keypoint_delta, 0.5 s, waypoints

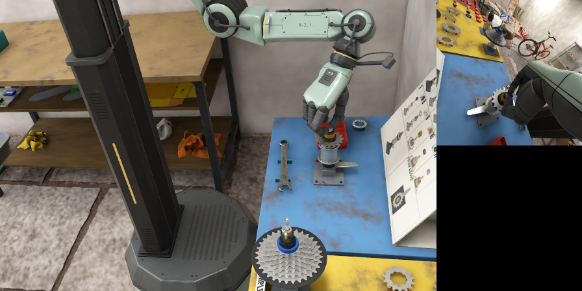R 175 716 905, -4 100 -3, -78 -4 -63, 3, tips 23 39 128, 24 69 130, 8 52 88, -13 49 78. Base. Camera 1679, -9 62 78, 99 14 0

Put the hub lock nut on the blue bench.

R497499499494499499518500493t500510496i501490495m500500492r500501493 B500500500
